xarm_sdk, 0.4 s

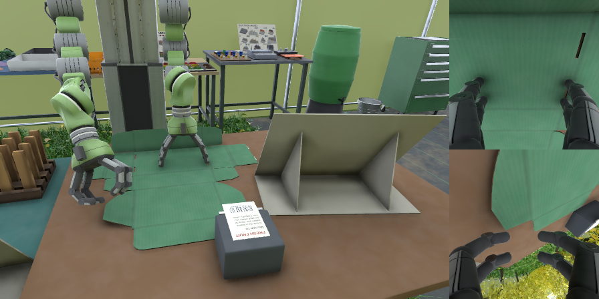R 771 17 64, 58 33 -74, 7 89 45, 40, tips 18 -28 131, 18 28 131, -18 29 131, -18 -28 131. L 510 204 17, 14 1 -99, -3 100 0, 126, tips 18 75 146, 18 -75 146, -18 -74 147, -18 74 147. Base. Camera 1354 177 486, -87 17 -45, 17 98 3
right.set_servo_cartesian([771.5, 17.0, 63.8, 149.0, 29.9, 158.9])
right.set_gripper_position(271)
right.move_thumb(18.3, -28.1, 130.7)
right.move_index(18.4, 28.1, 130.7)
right.move_middle(-18.4, 28.8, 130.8)
right.move_ring(-18.4, -28.4, 130.6)
left.set_servo_cartesian([509.9, 203.7, 17.0, 180.0, 7.8, -178.1])
left.set_gripper_position(850)
left.move_thumb(18.4, 74.7, 146.3)
left.move_index(18.4, -74.5, 146.2)
left.move_middle(-18.4, -74.0, 146.7)
left.move_ring(-18.4, 74.1, 146.5)
base.move(0.0, 0.0, 0.0)

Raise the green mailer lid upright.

right.set_servo_cartesian([767.9, 4.3, 38.1, 151.8, 30.7, 160.3])
right.set_gripper_position(269)
right.move_thumb(18.3, -28.1, 130.6)
right.move_index(18.4, 28.0, 130.8)
right.move_middle(-18.4, 28.8, 130.9)
right.move_ring(-18.4, -28.5, 130.7)
left.set_servo_cartesian([507.7, 201.6, -1.4, 179.9, 7.9, -179.6])
left.set_gripper_position(795)
left.move_thumb(17.1, 59.5, 151.2)
left.move_index(18.4, -64.9, 149.9)
left.move_middle(-18.4, -73.7, 146.9)
base.move(0.0, 0.1, 0.0)
